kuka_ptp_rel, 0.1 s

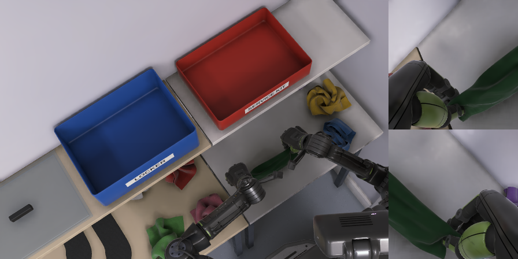R joints 16 26 -23 120 19 -90 26, 447 -178 68, -5 -1 -100, 99 13 -5, 0, tips 16 39 124, 22 54 127, 2 48 125, -13 47 122, -28 49 109. L joints 65 27 -88 112 31 -82 79, 448 26 70, -4 1 -100, -99 14 4, 0, tips 17 -40 125, 21 -54 127, 4 -53 126, -13 -47 121, -28 -49 110. Torso joints 426. Base. Camera -11 321 1932, 36 -13 -92, -55 -83 -10

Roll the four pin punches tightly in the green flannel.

R: PTP_REL {A1 -0.55, A2 0.14, A3 0.00, A4 0.41, A5 -0.18, A6 0.15, A7 0.14}
L: PTP_REL {A1 -0.28, A2 0.02, A3 -0.14, A4 0.38, A5 -0.38, A6 -0.23, A7 0.32}
